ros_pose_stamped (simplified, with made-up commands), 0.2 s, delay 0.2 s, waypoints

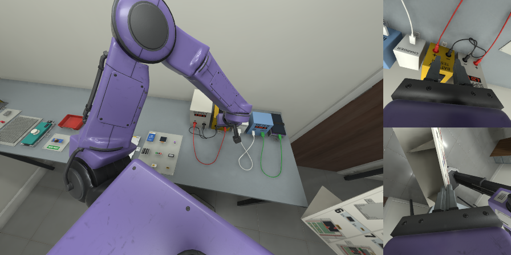R 380 -592 309, -47 17 -87, -81 30 50, 2. L 500 100 133, 31 20 -93, -55 84 0, 33. Base. Head 32 56. Camera 112 39 652, 47 30 -83, 53 -85 0
right_pose: {position: {x: 0.3799, y: -0.5922, z: 0.3086}, orientation: {x: 0.554, y: -0.791, z: -0.211, w: 0.149}}
right_gripper: {position: 0.0025}
left_pose: {position: {x: 0.4999, y: 0.1001, z: 0.1326}, orientation: {x: -0.282, y: 0.941, z: 0.053, w: 0.181}}
left_gripper: {position: 0.0326}
base: {forward: 0.0000, left: 0.0000, turn_left: 0.000}
head: {pan: 0.561, tilt: 0.978}

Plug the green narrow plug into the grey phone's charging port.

right_pose: {position: {x: 0.3774, y: -0.5937, z: 0.3089}, orientation: {x: 0.556, y: -0.790, z: -0.211, w: 0.147}}
right_gripper: {position: 0.0000}
left_pose: {position: {x: 0.4988, y: 0.0988, z: 0.1330}, orientation: {x: -0.282, y: 0.940, z: 0.054, w: 0.183}}
base: {forward: 0.0000, left: 0.0000, turn_left: 0.043}
